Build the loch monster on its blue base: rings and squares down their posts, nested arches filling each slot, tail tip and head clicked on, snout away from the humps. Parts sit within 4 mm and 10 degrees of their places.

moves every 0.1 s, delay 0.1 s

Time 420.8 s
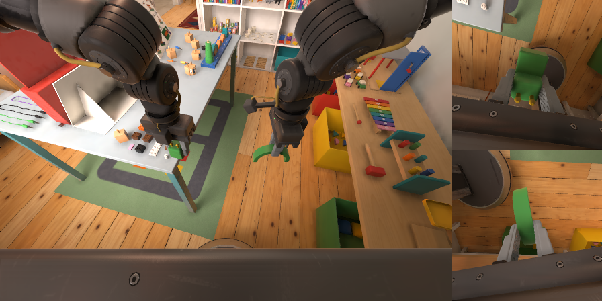C555 R529597316500600500499500600023e581498314 L462599316500600500597500476038e402506313 E500555

B494501434
B494501437
B494501442
B495501447
R499500500 L499500499 B496501452
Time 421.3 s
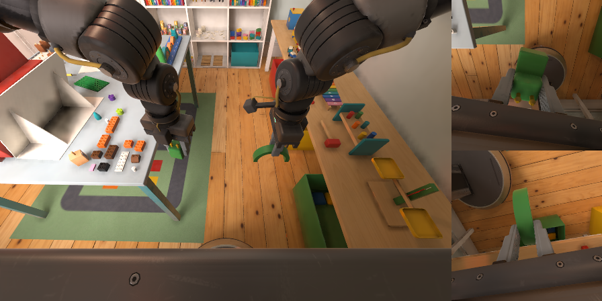C555 R529597316500600500499500600023e583498311 L462599316500600500597500476038e405506315 E500555

B497501458
B497501464
B497501470
B498501476
B499501481
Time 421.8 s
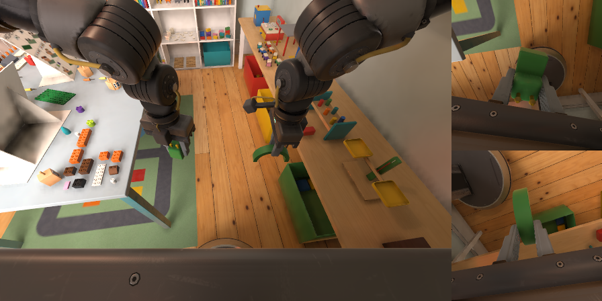C555 R529597316500600500499500600023e582498312 L461599316500600500597500476038e404506314 E500555

R499500500 L499500500 B499501488
B499501494
hold
R499499500
hold
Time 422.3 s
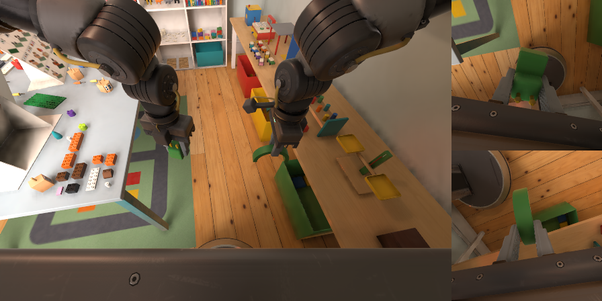C555 R529597316500600500499500600023e583498311 L461599316500600500597500476038e405507315 E500555

hold
hold
hold
B501500500
B505500500
B512500501
